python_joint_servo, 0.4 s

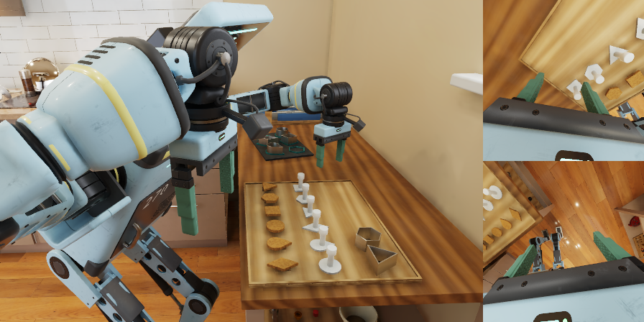R joints 159 57 -87 118 124 -109 68, 378 -261 296, 0 0 -100, 0 -100 0, 110. L joints 122 66 -77 110 -86 102 7, 478 357 124, 0 0 -100, -60 -80 0, 73. Torso joints 311. Base. Camera 583 -637 549, -35 85 -40, 93 37 -2
right.servo_j([2.780, 0.993, -1.514, 2.056, 2.172, -1.903, 1.178])
right.gripper.move(0.110)
left.servo_j([2.128, 1.152, -1.337, 1.920, -1.509, 1.778, 0.127])
left.gripper.move(0.073)
torso.move(0.311)
base.move(0.000, 0.000, 0.000)

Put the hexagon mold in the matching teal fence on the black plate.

right.servo_j([2.773, 0.996, -1.517, 2.062, 2.168, -1.897, 1.178])
left.servo_j([2.141, 0.857, -1.370, 1.762, -1.542, 1.764, 0.261])
torso.move(0.315)
